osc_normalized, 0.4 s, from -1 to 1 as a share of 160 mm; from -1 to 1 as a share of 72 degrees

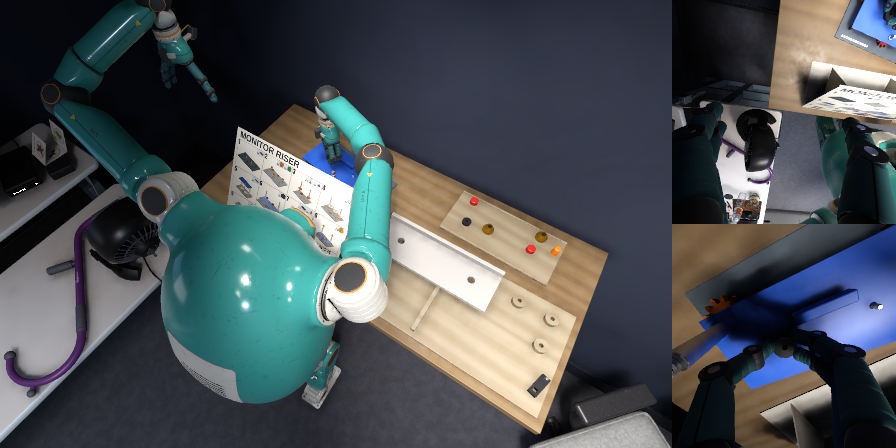R 533 110 912, 0 0 -100, -60 -80 0, 18, tips 0 -19 144, 12 15 145, -12 17 145. L 332 410 1216, -1 -1 -100, 0 -100 1, 126, tips 0 75 145, 12 -74 147, -12 -74 147. Base. Camera -220 -358 1876, 46 28 -84, 48 -88 -3

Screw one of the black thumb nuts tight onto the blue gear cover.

[0.005, -0.004, -0.005, -0.002, 0.000, -0.657, 0.96, 0.000, 0.007, -0.010, 0.000, -0.005, -0.005, 0.000, -0.012, -0.009, 0.000, 0.000, 0.000, 0.000, 0.000, 0.000, -1.00, 0.000, 0.000, 0.000, 0.000, 0.000, 0.000, 0.000, 0.000, 0.000, 0.000, 0.000, 0.000]
